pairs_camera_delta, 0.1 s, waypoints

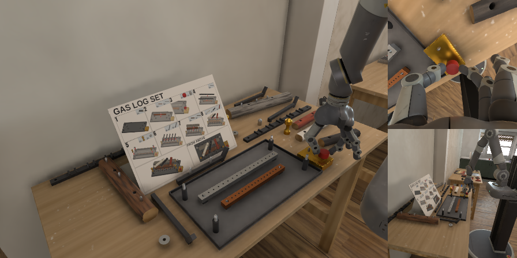R 449 69 915, 3 85 52, 100 0 -7, 28, tips 0 -27 175, 30 95 176, 0 25 177, -30 95 176. Base. Camera 644, -6 -84 -54

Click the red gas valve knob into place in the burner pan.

position x=+1 y=+4 z=+2 rotation rx=+0.1 ry=+0.0 rz=+0.1 grip=-15 thumb thumb_x=+0 thumb_y=+8 thumb_z=-2 index index_x=+0 index_y=+0 index_z=+0 middle middle_x=+0 middle_y=-12 middle_z=-4 ring ring_x=+0 ring_y=+0 ring_z=+0 | base forward=+0 left=+0 turn_left=+0.0
